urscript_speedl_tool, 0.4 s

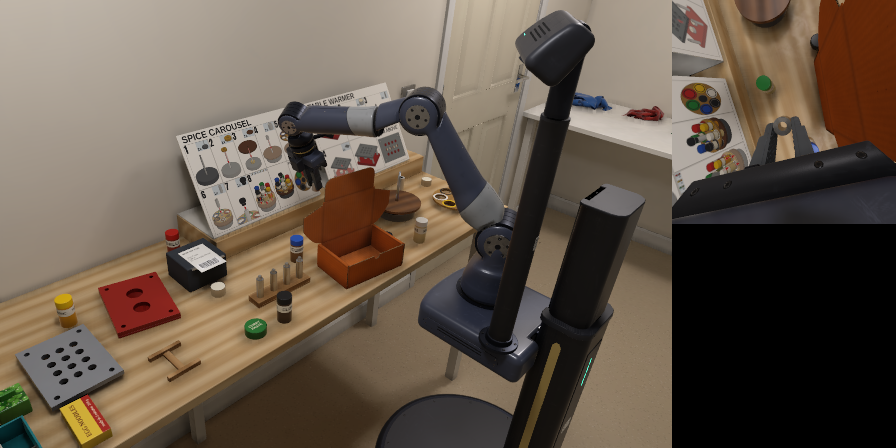R -30 690 1406, 25 94 24, 68 0 -73, 23. Base. Camera 902, 2 50 86, 100 -5 0

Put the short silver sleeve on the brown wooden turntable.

speedl(in_tool([0.001, -0.001, 0.000, 0.00, 0.00, 0.00]), a=5)
rq_move(229)
set_base([-0.027, -0.300, 0.003])
